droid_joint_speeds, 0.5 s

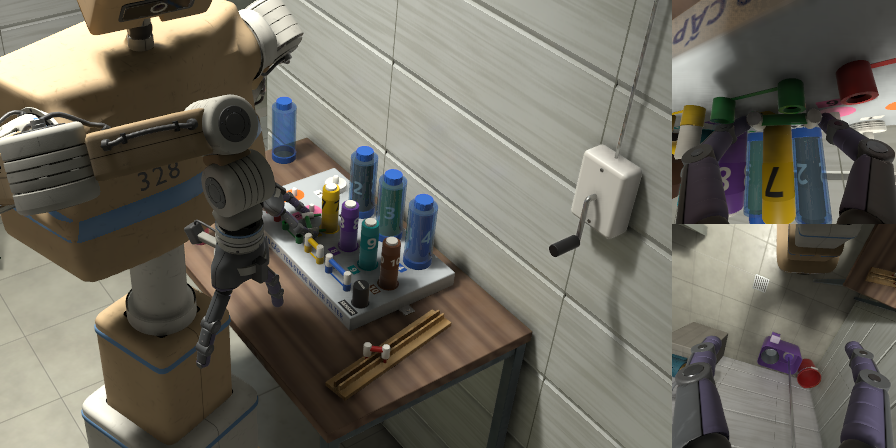R joints 124 21 -103 102 -83 31 79, 367 -181 505, 0 0 -100, 0 100 0, 126, tips 0 -74 146, 0 74 147. L joints -42 27 -59 49 71 -17 8, -67 519 54, 47 57 -67, -77 64 1, 68, tips 0 43 146, 0 -42 147. Torso joints 699. Base. Camera 1010 -875 1410, -46 64 -61, 79 61 4

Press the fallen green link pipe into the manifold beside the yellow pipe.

[0.00, 0.00, 0.00, 0.00, 0.00, 0.00, 0.00, 0.00, 0.000, 0.000, 0.000, 0.000, 0.000, 0.000, -0.27, 0.18, 0.16, 1.01, 0.21, -0.38, -0.48, 0.58, 0.000, 0.000, 0.000, 0.000, 0.000, 0.000, 0.001, 0.000, 0.000, 0.000]
